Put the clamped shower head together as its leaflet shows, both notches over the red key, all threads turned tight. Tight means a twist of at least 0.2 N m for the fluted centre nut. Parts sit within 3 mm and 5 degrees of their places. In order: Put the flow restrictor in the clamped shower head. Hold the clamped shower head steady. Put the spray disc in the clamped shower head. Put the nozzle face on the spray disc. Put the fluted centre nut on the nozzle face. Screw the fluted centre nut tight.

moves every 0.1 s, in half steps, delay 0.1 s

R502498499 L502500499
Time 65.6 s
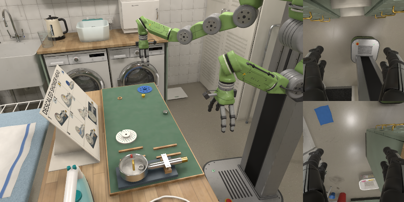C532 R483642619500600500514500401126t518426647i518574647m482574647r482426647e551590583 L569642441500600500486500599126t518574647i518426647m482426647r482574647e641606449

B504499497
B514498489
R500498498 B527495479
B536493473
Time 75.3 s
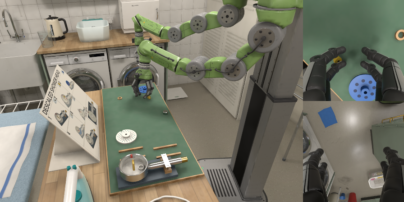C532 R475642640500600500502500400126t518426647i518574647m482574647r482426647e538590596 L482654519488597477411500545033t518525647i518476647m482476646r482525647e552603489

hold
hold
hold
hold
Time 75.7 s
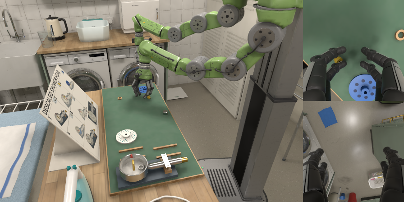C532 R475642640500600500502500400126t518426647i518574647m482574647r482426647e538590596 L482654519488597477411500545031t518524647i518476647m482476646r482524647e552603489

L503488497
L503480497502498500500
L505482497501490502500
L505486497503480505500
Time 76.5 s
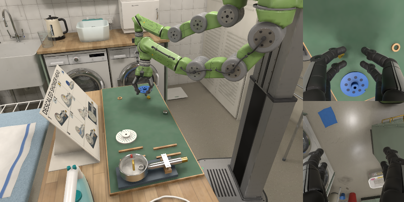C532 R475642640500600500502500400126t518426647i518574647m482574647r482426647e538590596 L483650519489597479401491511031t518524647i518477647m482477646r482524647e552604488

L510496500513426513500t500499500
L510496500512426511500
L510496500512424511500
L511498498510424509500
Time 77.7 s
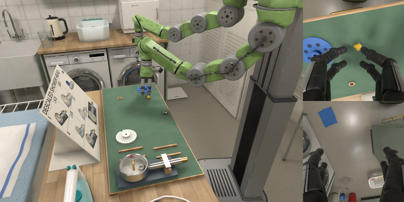C532 R475642640500600500502500400126t518426647i518574647m482574647r482426647e538590596 L488650520495599490510491401029t518523646i518477646m482477646r482523647e553611486

L508498500507424504500
L511498498508424502500
L511498498508424502500
L510498500508424502500
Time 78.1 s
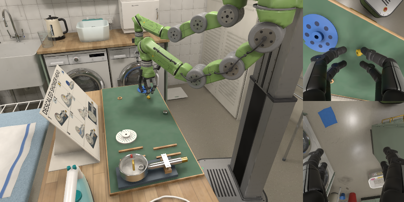C532 R475642640500600500502500400126t518426647i518574647m482574647r482426647e538590596 L489650521497600494564497423029t518523646i518477646m482477646r482523647e552612485

L510498500506424499500
L511498498506426499500
L509498498506432499500
L509500498504442499500
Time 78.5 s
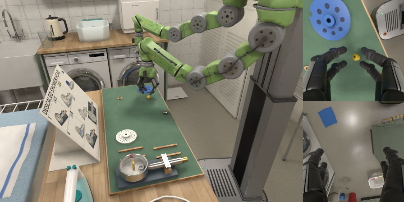C532 R475642640500600500502500400126t518426647i518574647m482574647r482426647e538590596 L491650522499600498595500469029t518523646i518477646m482477646r482523647e553614484

L507498497502460499500
L504496499502476500500
hold
L503498497500498500500
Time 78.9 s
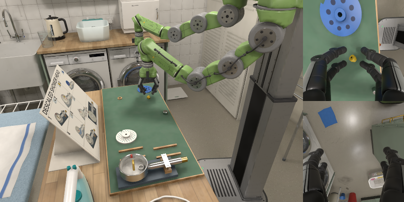C532 R475642640500600500502500400126t518426647i518574647m482574647r482426647e538590596 L491650522500600500600500496029t518523646i518477646m482477646r482523647e553615484

hold
hold
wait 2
L505496497
L505494497
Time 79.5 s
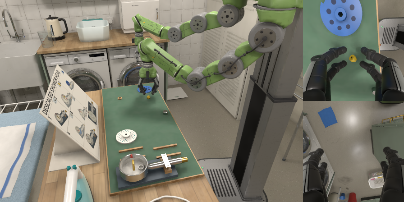C532 R475642640500600500502500400126t518426647i518574647m482574647r482426647e538590596 L491650522500600500600500496029t518523646i518477646m482477646r482523647e553615484

hold
hold
L505498497
hold
L503498497500506500500
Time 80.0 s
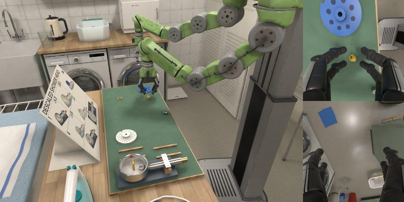C532 R475642640500600500502500400126t518426647i518574647m482574647r482426647e538590596 L491650522500600500600500496029t518523646i518477646m482477646r482523647e553615484

L503498497500514500500
Re497496503 L501496496502532500500e500488498
L501496496502552500500
L501498496501566502500
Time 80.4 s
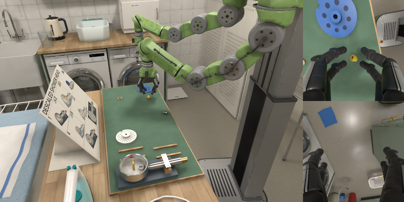C532 R475642640500600500502500400126t518426647i518574647m482574647r482426647e538590596 L491650522500600500598500478029t518523646i518477646m482477646r482523647e553614483

L501498496501574502500
L499498496501578502500
L499498498501578502500
L499498498500578502500
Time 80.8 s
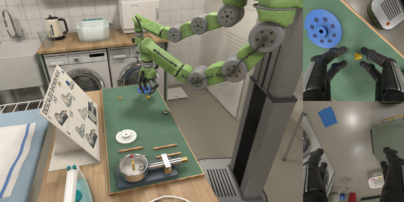C532 R475642640500600500502500400126t518426647i518574647m482574647r482426647e538590596 L490650521499600502570502429029t518523646i518477646m482477646r482523647e554613483

L499496496500578502500
L499498496501576502500
L499500496501578502500
L499498496499578504500
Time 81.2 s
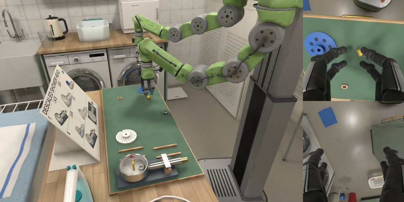C532 R475642640500600500502500400126t518426647i518574647m482574647r482426647e538590596 L489650521499600502518503402029t518523646i518477646m482477646r482523647e554612482

L499498498499578504500
L500500498499578504500
L499500496501576504500
L499498496501572504500
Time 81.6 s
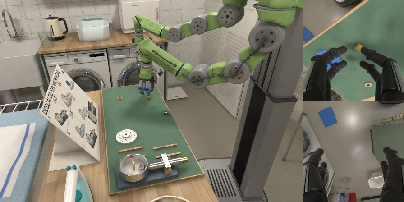C532 R475642640500600500502500400126t518426647i518574647m482574647r482426647e538590596 L489650521498600503459502409029t518523646i518477646m482477646r482523647e554611482

L499498496499566504500
L501500496500550502500
L500498498500532502500
L500500498500518502500
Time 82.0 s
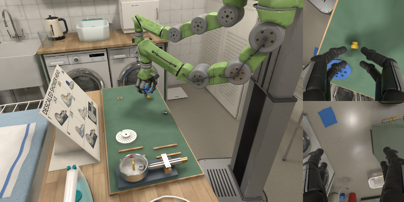C532 R475642640500600500502500400126t518426647i518574647m482574647r482426647e538590596 L488650521497600504424501435029t518523646i518477646m482477646r482523647e554610481

hold
hold
hold
L503506497500500500500
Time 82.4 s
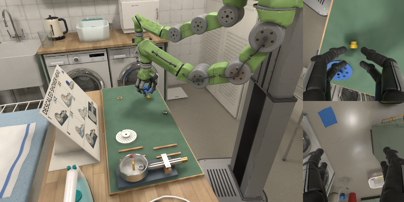C532 R475642640500600500502500400126t518426647i518574647m482574647r482426647e538590596 L488651521497600504421500439029t518523646i518477646m482477646r482523647e554610481

L503514497
L502518499
L502518499
L502516499
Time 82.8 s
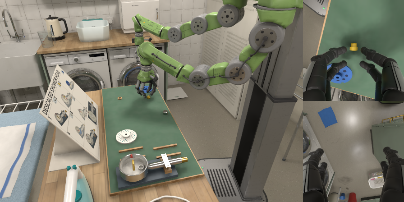C532 R475642640500600500502500400126t518426647i518574647m482574647r482426647e538590596 L488654521497600504421500439029t518523646i518477646m482477646r482523647e555611481

L503512497
L503504497
hold
hold
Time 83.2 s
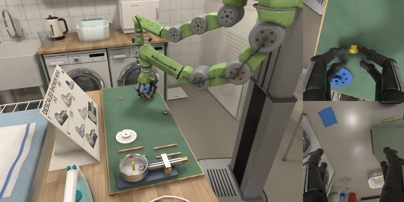C532 R475642640500600500502500400126t518426647i518574647m482574647r482426647e538590596 L488656521497600504421500439029t518523646i518477646m482477646r482523647e555612480

Lt500498500i500502500m500502500r500497500
Lt500495500i500505500m500504500r500495500
Lm500504500r500495500
Lt500495500i500505500m500504500r500495500
Lt500495500i500505500m500504500r500495500
Lt500495500i500505500m500504500r500495500
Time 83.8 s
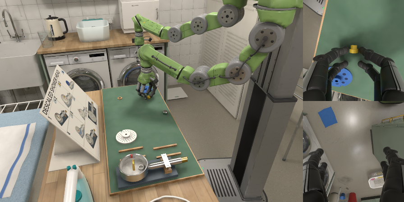C532 R475642640500600500502500400126t518426647i518574647m482574647r482426647e538590596 L488656521497600504421500439019t518518646i518482646m482481646r482518647e555613480

Lt500501500i500501500m500504500r500495500
Lt500501500m500504500r500495500
L502500499i500500499m500504500r500495500
Lm500504500r500495500
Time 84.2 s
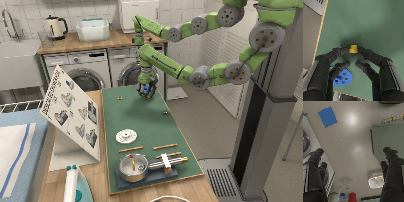C532 R475642640500600500502500400126t518426647i518574647m482574647r482426647e538590596 L488656521497600504421500439017t518517647i518484647m482485646r482512647e555612480

Lm500505500r500495500
Lm500505500r500495500
Lm500505500
Lm500505500
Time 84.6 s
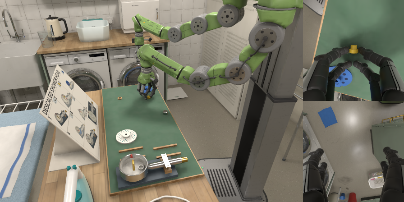C532 R475642640500600500502500400126t518426647i518574647m482574647r482426647e538590596 L488657521497600504421500439018t518517647i518483646m482490647r482506647e555613480

Lt500498499i500501500m500502499r500497499
Lt500494498i500507498m500506497r500492496
Lt500491497i500512496m500511494r500487494
Lt500491497i500513495m500513494r500486493
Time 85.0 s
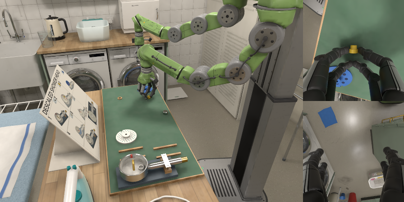C532 R475642640500600500502500400126t518426647i518574647m482574647r482426647e538590596 L488657521497600504421500439015t518515646i518484646m482492646r482505647e555613480

Li500513495
Lt500491496
hold
hold
